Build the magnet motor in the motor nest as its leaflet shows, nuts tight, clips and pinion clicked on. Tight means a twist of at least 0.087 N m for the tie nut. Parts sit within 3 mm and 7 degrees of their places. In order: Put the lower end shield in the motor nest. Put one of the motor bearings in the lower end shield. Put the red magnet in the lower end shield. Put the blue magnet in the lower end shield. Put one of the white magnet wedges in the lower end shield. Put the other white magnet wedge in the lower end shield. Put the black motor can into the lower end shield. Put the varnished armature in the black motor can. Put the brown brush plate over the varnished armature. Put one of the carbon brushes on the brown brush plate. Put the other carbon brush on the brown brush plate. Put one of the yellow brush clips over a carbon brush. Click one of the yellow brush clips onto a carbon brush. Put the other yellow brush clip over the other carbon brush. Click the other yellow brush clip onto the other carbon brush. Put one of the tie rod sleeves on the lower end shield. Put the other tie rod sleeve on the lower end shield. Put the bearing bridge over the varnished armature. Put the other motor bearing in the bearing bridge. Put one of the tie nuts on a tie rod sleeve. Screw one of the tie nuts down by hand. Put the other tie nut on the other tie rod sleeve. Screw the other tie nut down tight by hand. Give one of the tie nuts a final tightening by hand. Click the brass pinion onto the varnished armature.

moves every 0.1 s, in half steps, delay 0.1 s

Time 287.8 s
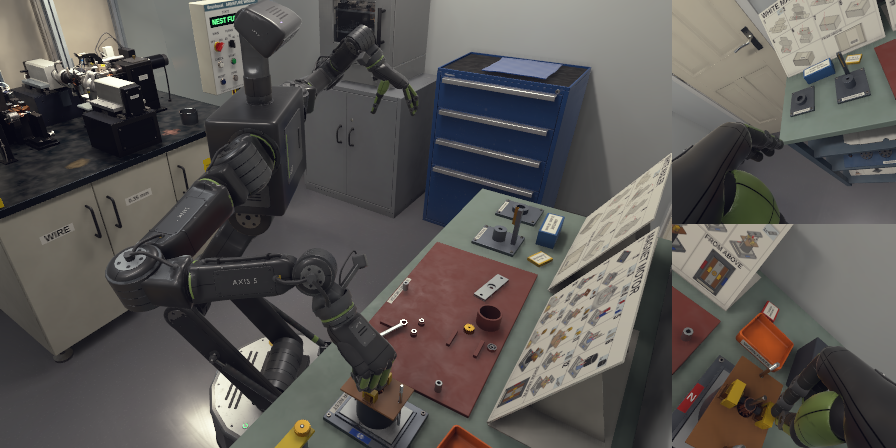C532 R515660383499600497580499440000t509543623i517548625m506544564r490541558l479540553e420620405 L544616593499600500401499515096t515512623i521394624m504394625r487393622l472396602e495604660

R501490507487500510500t506481501i498520501m500500509l500499506
R500494504487500510500t505480501i498524501m499500508r500502506
R501496503491500507500i499517501m500500502r500501504l500500503
Rm500500502r500500504l500500502
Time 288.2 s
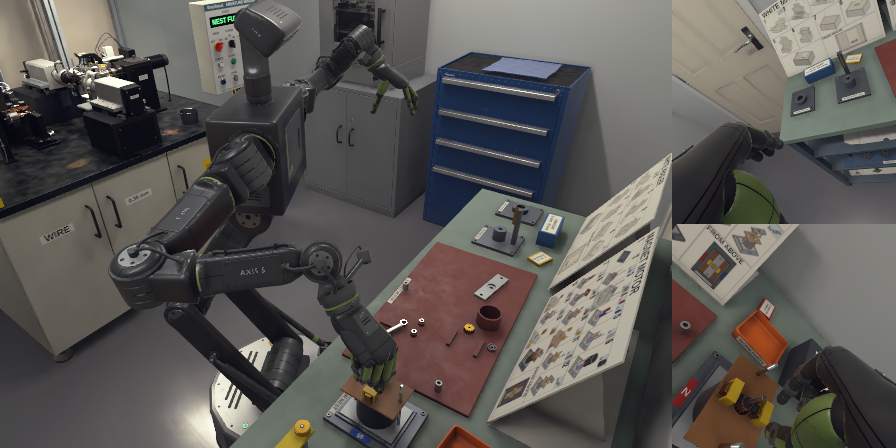C532 R515659384493599488580498440015t515526625i515568626m506543573r490541563l478539558e422618404 L544616594499600500401499515096t515512623i521394624m504394625r487393622l472396602e495604660

Rr500500502
Rr500499501l501500501
hold
hold
hold
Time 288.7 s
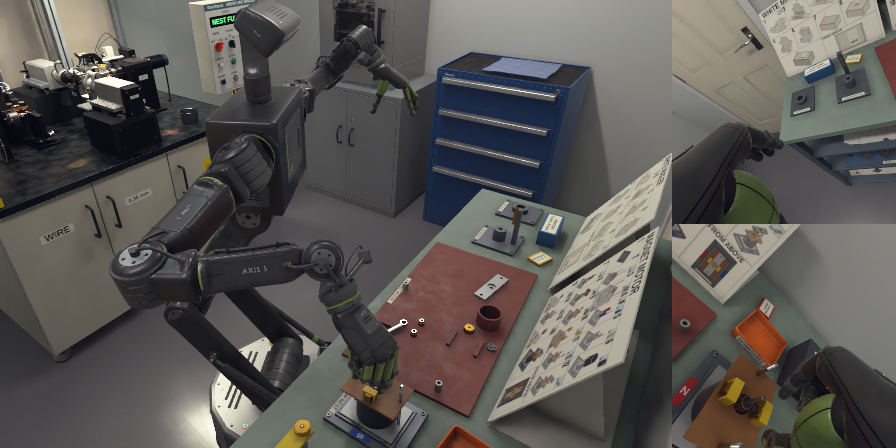C532 R515659384492599487580499440020t515522625i515571626m507543574r490540566l479539559e423618403 L544616594499600500401499515096t515512623i521394624m504394625r487393622l472396602e495604660

hold
R500500500
R499502502
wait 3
R502514501500496500500e499508502
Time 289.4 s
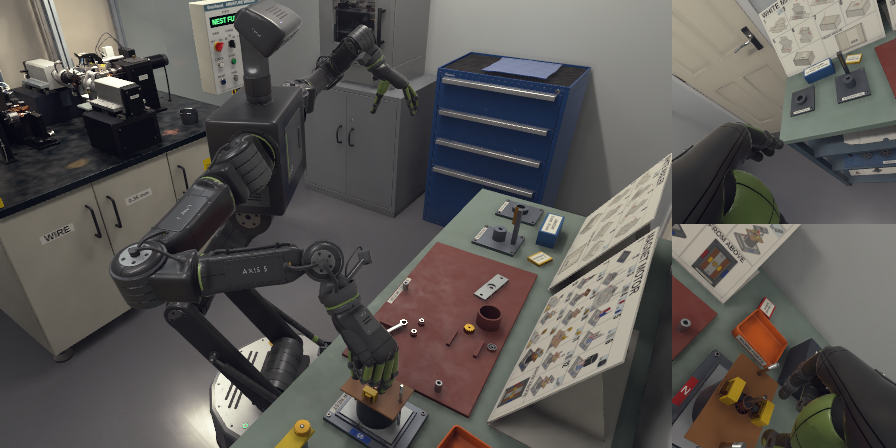C532 R515659384492599487580499440020t515522625i515571626m507543574r490540566l479539559e423618403 L544616594499600500401499515096t515512623i521394624m504394625r487393622l472396602e495604660

R502528501501492503500
R501528498
R500520500500498500500
hold
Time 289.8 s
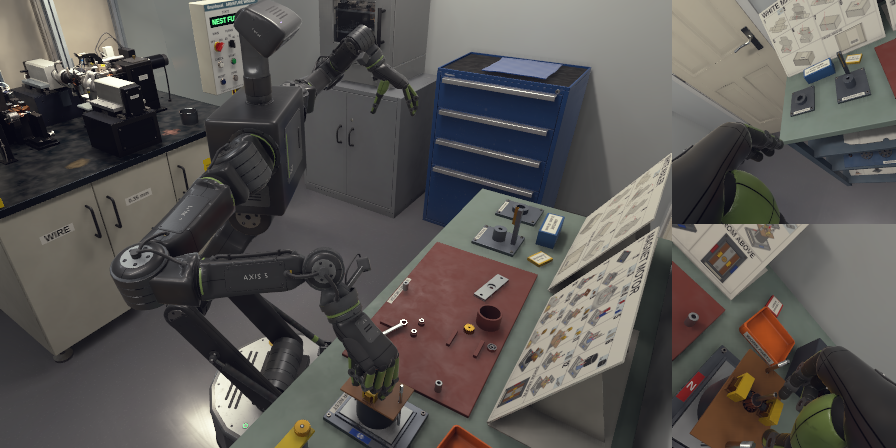C532 R515664384491599487582500443020t515522625i515571626m507543574r490540566l479539559e423618403 L544616594499600500401499515096t515512623i521394624m504394625r487393622l472396602e495604660

R499502502
hold
Rt500511500i500493500
hold
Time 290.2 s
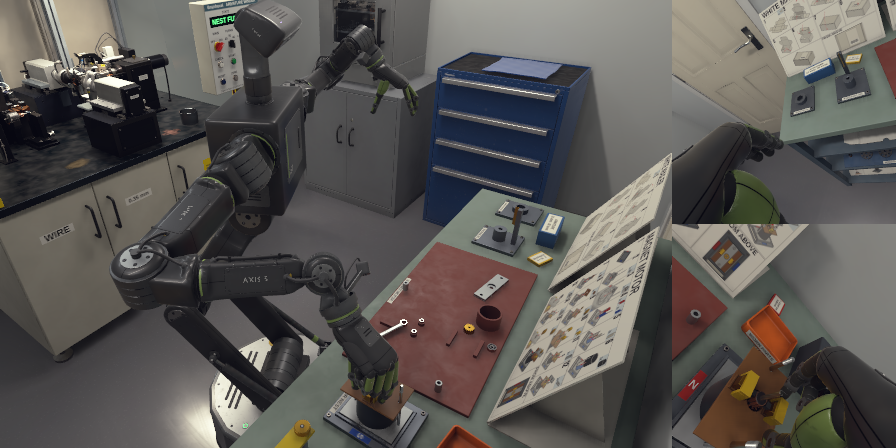C532 R515665384492599487582499443020t515522625i515571626m507543574r490540566l479539559e422618404 L544616594499600500401499515096t515512623i521394624m504394625r487393622l472396602e495604660

Rt500506499i500493499
hold
Rt500505498i500492498m500500499r500500499l500500499
Rt501510497i501488497m500500497r500500497l500500497
Rt501511498i502488497
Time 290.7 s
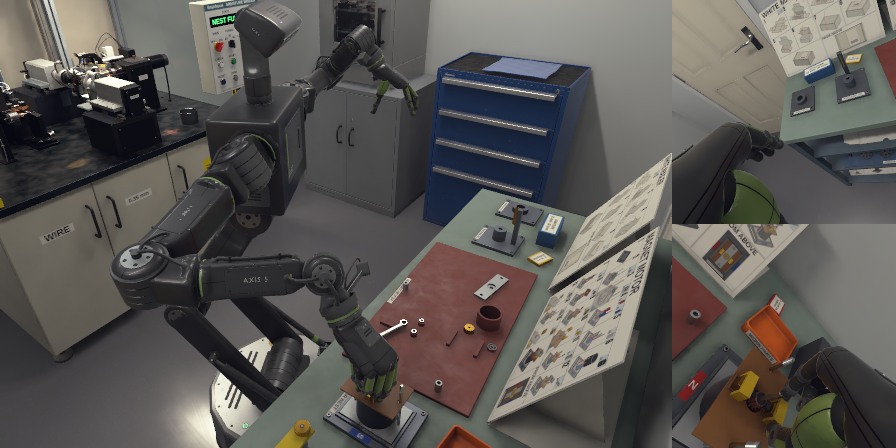C532 R515665384492599487582499443010t515530624i515565626m507543574r490540565l479539559e422618404 L544616594499600500401499515096t515512623i521394624m504394625r487393622l472396602e495604660

R499496502m500500497r500500497l501500497
Rm500500497r500500497l501501498
R499494502m500500497l501501498
R499492502m500500497r500500497l500500498
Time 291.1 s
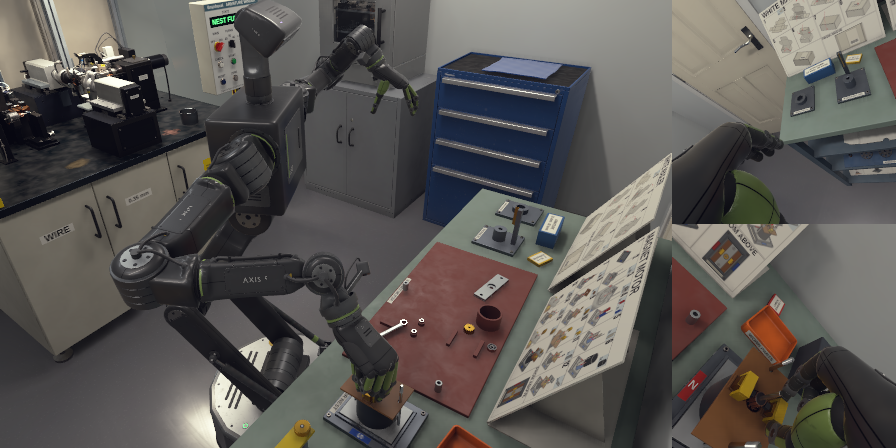C532 R515665384492599487582499443009t515530624i516565626m507543570r491540561l479540555e423618404 L544616594499600500401499515096t515512623i521394624m504394625r487393622l472396602e495604660

hold
R499494502m500500497r500500497l500500498
hold
Rm500500497r499501498l500501498
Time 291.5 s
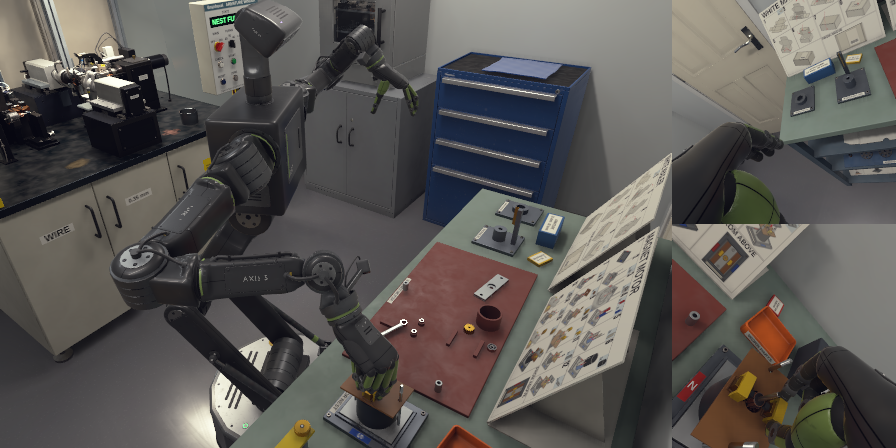C532 R515664384492599487582499443009t516531625i516565626m507544566r491540558l479540553e423618404 L544616594499600500401499515096t515512623i521394624m504394625r487393622l472396602e495604660

hold
hold
R500500500t500512496i501486496m500501498r500502499l500501499
R500502500
R499504502i502486496m500501499
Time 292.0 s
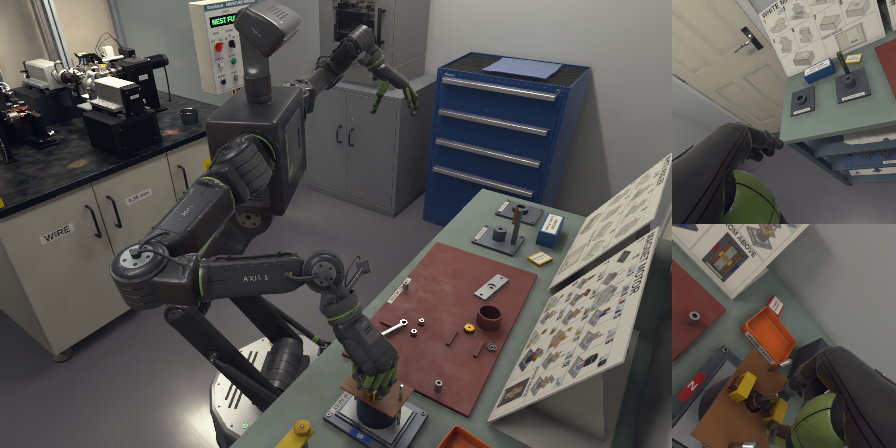C532 R515664384492599487582499443009t515530624i515565626m507544564r490541557l478541551e423618404 L544616594499600500401499515096t515512623i521394624m504394625r487393622l472396602e495604660

Rt501510497i502489497
Rt500503499i500496499
Rt500499500i500501500r500499500
Rt500497500i500503500
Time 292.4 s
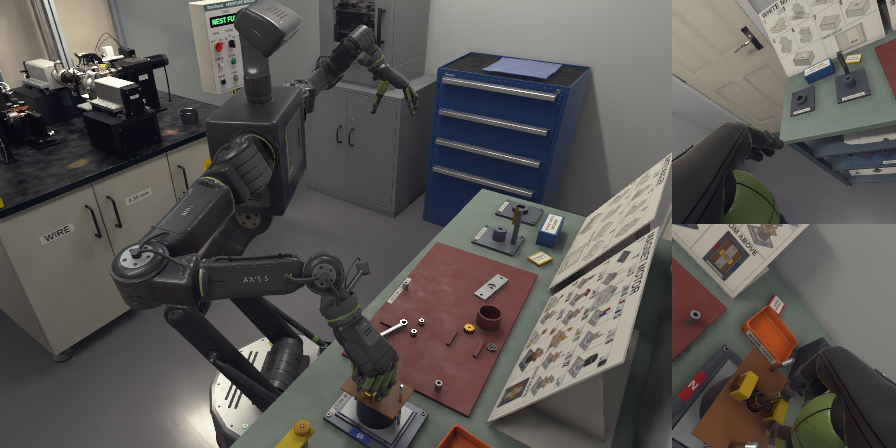C532 R515665384492599487582499443010t515530624i515565626m507545563r490542556l478542551e423618404 L544616594499600500401499515096t515512623i521394624m504394625r487393622l472396602e495604660

Rt500495500i500505500
Rt500493500i500506499m500499505r500498503l500500503
Rt500495500i500503500m500498507r500499506l500499503
Rt500498500m500498508l501498506
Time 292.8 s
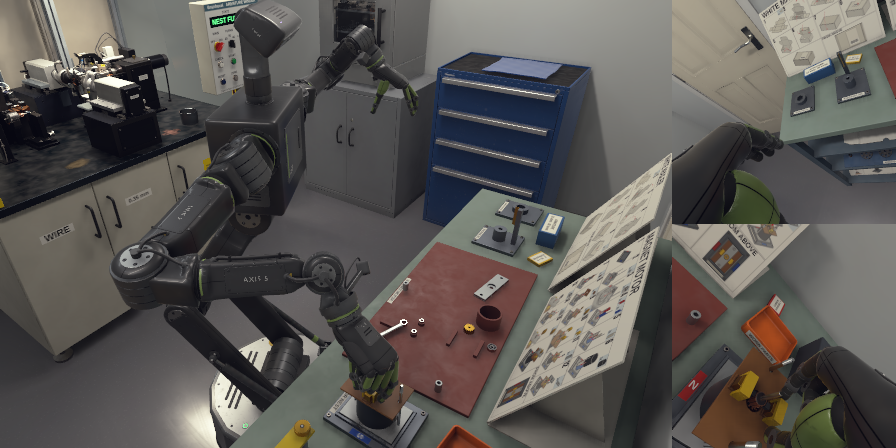C532 R515665384492599487582499443019t515524624i515571625m507544565r490540558l478542552e423618404 L544616594499600500401499515096t515512623i521394624m504394625r487393622l472396602e495604660

R500498500m499500506r500500503l500499503
R500486500m499501504r500500502
R500474500r500500502l500500502
R499464502r500500502
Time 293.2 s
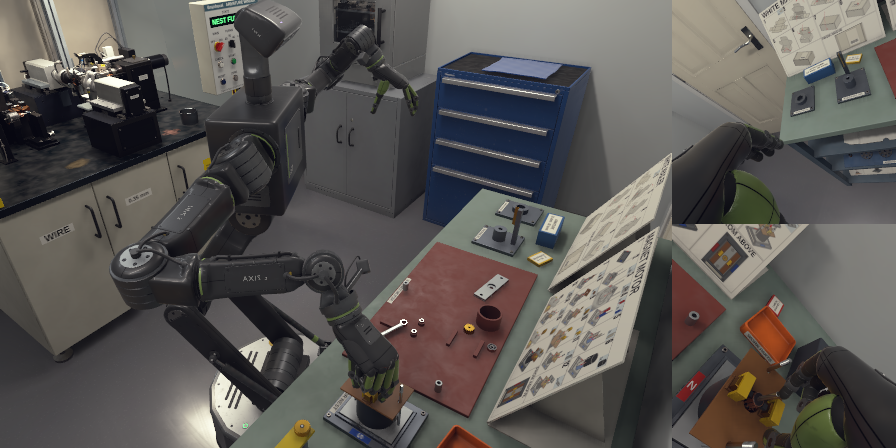C532 R515663384492599487582499443020t515523624i515572626m506543573r490540563l478540556e423618404 L544616594499600500401499515096t515512623i521394624m504394625r487393622l472396602e495604660

R499462502m500500501r500500502
R501476503r500500502l500500501
hold
R500498500
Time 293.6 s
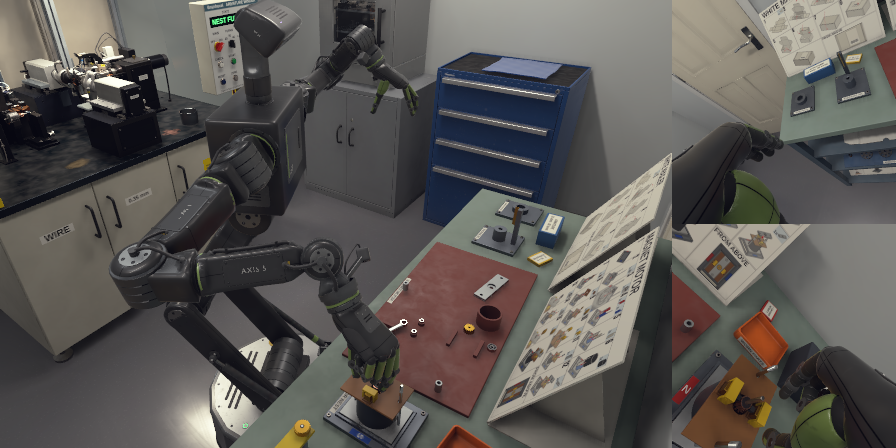C532 R515658384492599487582499443020t515523624i515572626m506543574r490540565l478540558e423618403 L544616594499600500401499515096t515512623i521394624m504394625r487393622l472396602e495604660

Rl501499501
R500496500
R499488502
R499482502
R499486502
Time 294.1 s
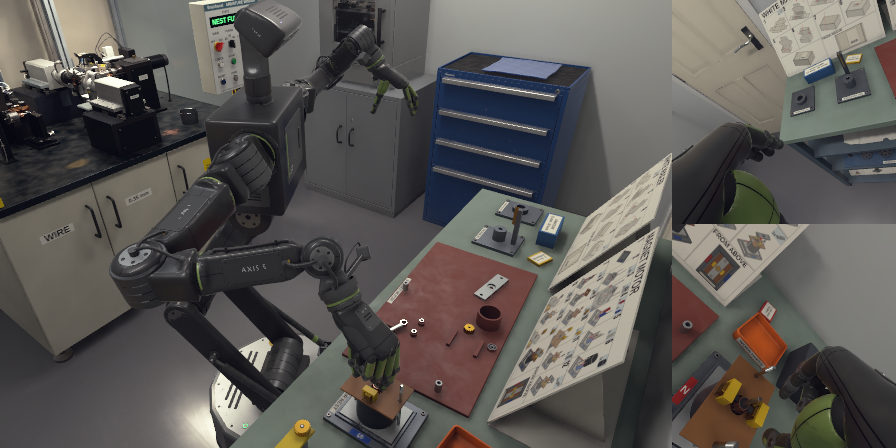C532 R515656384492599487582499443020t515523624i515572626m506543574r490540566l479539559e423618403 L544616594499600500401499515096t515512623i521394624m504394625r487393622l472396602e495604660

hold
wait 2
Rt500499500i500501500m500500501
Rt500492502i501510502m500501512
Rt500479502i502521501m499515535
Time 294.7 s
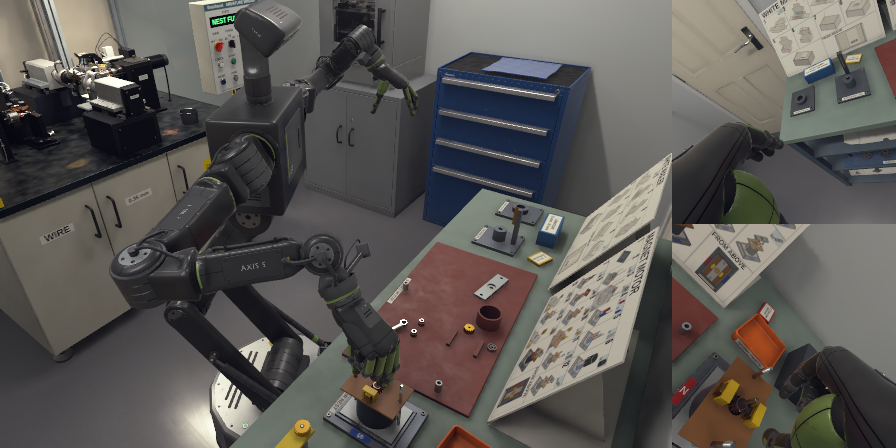C532 R515655384492599487582499443020t515522624i515573626m506543575r490540566l479539559e423617403 L544616594499600500401499515096t515512623i521394624m504394625r487393622l472396602e495604660

Rt500471499i505525499m498537546
Rt501474497i504521498m500557537
Ri506514497m501544516
Rt500493498m502526502
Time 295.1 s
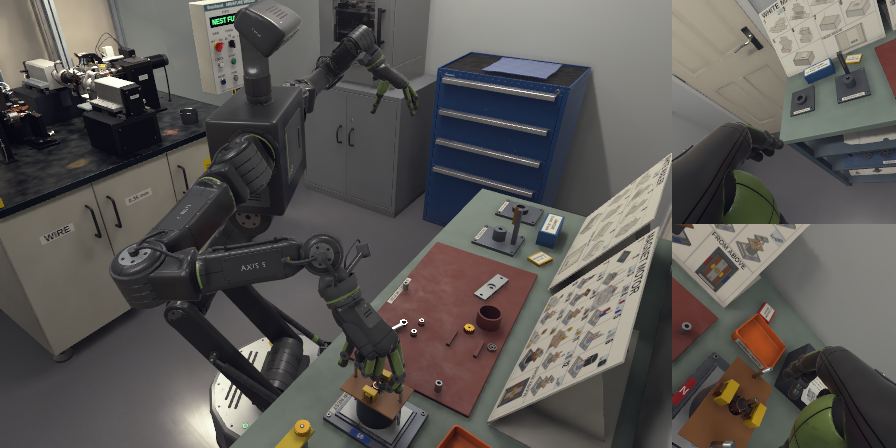C532 R515655384492599487582499443088t515492624i520601625m505588626r490540566l479539559e423617403 L544616594499600500401499515096t515512623i521394624m504394625r487393622l472396602e495604660

Rm501512499
hold
Rm500503500
hold
